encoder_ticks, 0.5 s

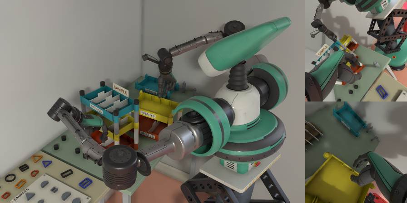R joints 127 27 -118 101 102 -83 135, 487 -77 169, -13 35 -93, 33 -87 -37, 27, tips 14 25 124, 24 67 125, 6 68 125, -10 40 60, -22 40 54. L joints 83 91 -71 98 133 -92 -88, 381 381 195, 0 -10 -99, 12 99 -10, 24, tips 15 -27 124, 24 -66 126, 6 -67 125, -10 -41 66, -22 -39 59. Torso joints 222. Base. Camera -424 909 978, 59 -60 -53, -70 -72 3
3496,2357,702,3194,3209,1104,3586,27,14,25,124,24,67,125,6,68,125,-10,40,60,-22,40,54,2996,3080,1235,3160,3567,1005,1042,24,15,-27,124,24,-66,126,6,-67,125,-10,-41,66,-22,-39,59,222,0,0,2048

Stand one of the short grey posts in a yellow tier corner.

3517,2322,732,3164,3165,1132,3413,29,14,24,124,24,69,126,6,69,125,-10,40,65,-21,40,59,2997,3080,1237,3161,3567,1004,1043,24,16,-27,124,24,-66,126,6,-67,125,-10,-41,66,-21,-39,59,221,0,0,2048
